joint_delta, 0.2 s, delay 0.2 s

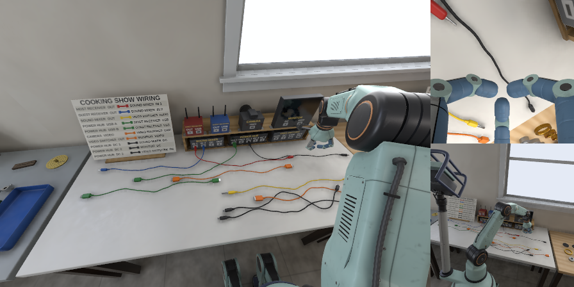R joints 32 30 80 -7 49 43, 487 -368 74, 8 -27 -96, 33 -90 28, 13, tips 0 -14 133, 12 7 133, -13 7 133. Torso joints 164. Base. Head -8 45. Camera 61 199 596, 70 -10 -71, -14 -99 0

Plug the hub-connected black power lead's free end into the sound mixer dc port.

R559599341463570614501t500500500i501501500m500501500 B500500500 E500500
